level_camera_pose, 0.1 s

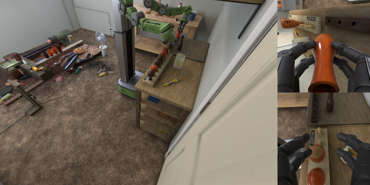R 290 479 1035, 36 65 66, 88 0 -48, 53, tips 19 -35 147, 18 34 147, -18 34 147, -18 -34 147. L 475 523 1407, -35 67 -66, 29 74 60, 28, tips 19 22 145, 18 -22 146, -18 -22 146, -18 23 146. Base. Camera 1514, 1 75 66, 100 -1 0
R573620509536565566588500452053t500500500i500500500m500500500r500500500 L619631602465567434529574560028t500500500i500500500m500500500r500500500 B500500500

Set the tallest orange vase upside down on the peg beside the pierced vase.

R575618511541552575587500452053t500501500 L613627591460554426524584548013t500480492i501532485m501531486r501467485
